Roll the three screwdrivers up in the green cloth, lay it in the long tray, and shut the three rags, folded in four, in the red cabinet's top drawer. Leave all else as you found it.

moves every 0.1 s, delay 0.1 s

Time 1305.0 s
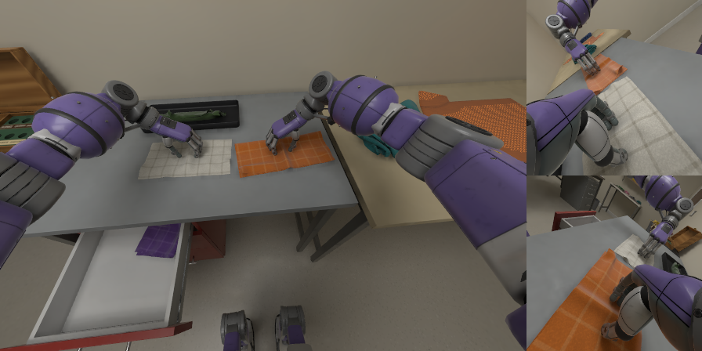C555 R516610355500600500402500480037t515520625i521572626m504572626r487572622e572552299 L436610350501600501400501493039t515482624i521427625m504427625r487428622e408553280 E495555

Rt500505500i500493500m500494500r500494500 Lt500496500i500505500m500505500r500505500
Rt500506500i500493500m500494500r500494500 Lt500495500i500505500m500505500r500505500
Rt500506500i500493500m500494500r500494500 Lt500495500i500505500m500505500r500505500
Rt500507500i500493500m500494500r500494500 Lt500495500i500505500m500505500r500505500
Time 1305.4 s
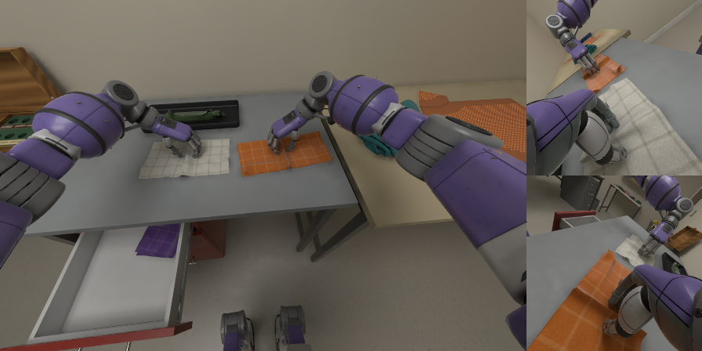C555 R517610355500600500402500480024t515525625i521564626m504564626r487564622e572552299 L436610350500600501400501493030t515478625i521432625m504433625r487434622e408553280 E495555

Rt500507499i500492499m500494499r500494500 Lt500494500i500505500m500505500r500505500
Rt500507499i500492499m500494499r500494500 Lt500494500i500506500m500505500r500506500
Rt500506500i500493500m500495500r500494500 Lt500494500i500506500m500505500r500506500
Ri500494500m500496501r500494500 Lt500493500i500506500m500505500r500506500
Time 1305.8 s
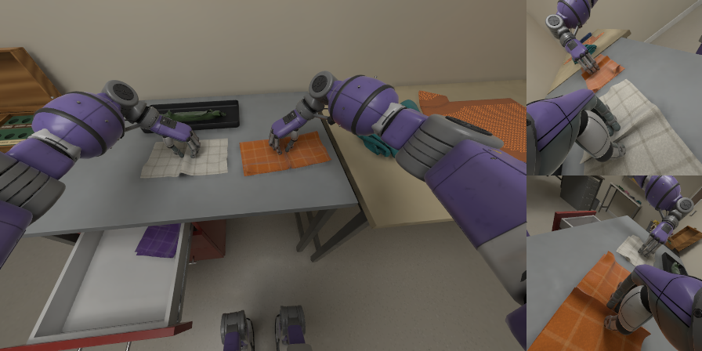C555 R517610355500600500402500480011t515531625i521556626m504557625r487557622e572552299 L436610350500600501400500493019t515473625i521439626m504439625r487441622e408553280 E495555

Rt500507499i500491498m500495500r500494500 Lt500493500i500506500m500505500r500506500
Rt500509499m500494499r500494499 Lt500493500i500507500m500506500r500506500
Rt500504499m500493499r500495499 Lt500492499i500507499m500506499r500506500
Rm500493499 Lt500495499i500508499m500506500r500505500
